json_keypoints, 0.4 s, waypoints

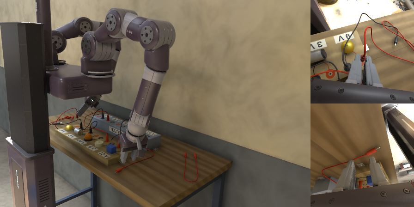R 99 -332 888, 13 43 -89, -96 27 -1, 33. L 192 198 925, -55 32 -77, 50 87 0, 10. Base. Camera -512 -1049 1348, 70 67 -25, 70 -71 5
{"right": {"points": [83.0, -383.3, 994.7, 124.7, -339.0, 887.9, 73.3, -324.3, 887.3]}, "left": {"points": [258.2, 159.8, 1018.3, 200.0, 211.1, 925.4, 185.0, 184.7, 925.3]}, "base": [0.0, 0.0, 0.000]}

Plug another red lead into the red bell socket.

{"right": {"points": [83.7, -383.6, 994.5, 125.3, -339.3, 887.6, 74.0, -324.6, 887.1]}, "left": {"points": [257.9, 160.2, 981.5, 198.0, 207.2, 888.2, 187.8, 189.5, 888.0]}, "base": [0.0, -0.1, 0.000]}
